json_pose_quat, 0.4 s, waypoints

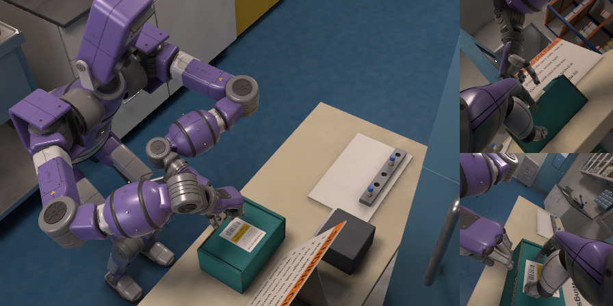R 590 -98 132, 1 1 -100, 31 95 1, 29, tips 15 17 124, 16 77 125, 6 44 74, -10 41 66. L 525 -76 72, 65 0 -76, -74 22 -63, 22, tips 15 -22 124, 15 -74 125, 7 -44 74, -10 -40 66. Base. Camera 1150 -732 1275, -44 52 -73, 80 59 -6
{"right": {"position": [0.590, -0.098, 0.132], "rotation": [0.002, 0.155, 0.988, 0.004], "gripper": 0.029, "thumb": [0.015, 0.017, 0.124], "index": [0.016, 0.077, 0.125], "middle": [0.006, 0.044, 0.074], "ring": [-0.010, 0.041, 0.066]}, "left": {"position": [0.525, -0.076, 0.072], "rotation": [0.270, -0.587, 0.732, -0.217], "gripper": 0.022, "thumb": [0.015, -0.022, 0.124], "index": [0.015, -0.074, 0.125], "middle": [0.007, -0.044, 0.074], "ring": [-0.010, -0.040, 0.066]}, "base": [0.000, 0.000, 0.000]}

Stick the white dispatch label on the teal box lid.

{"right": {"position": [0.574, -0.166, 0.183], "rotation": [0.001, 0.155, 0.988, 0.004], "gripper": 0.037, "thumb": [0.015, 0.012, 0.124], "index": [0.016, 0.082, 0.125], "middle": [0.006, 0.043, 0.075]}, "left": {"position": [0.517, -0.015, 0.127], "rotation": [0.211, -0.655, 0.699, -0.194], "gripper": 0.029, "thumb": [0.015, -0.017, 0.124], "index": [0.015, -0.078, 0.125], "middle": [0.007, -0.044, 0.073], "ring": [-0.010, -0.040, 0.065]}}
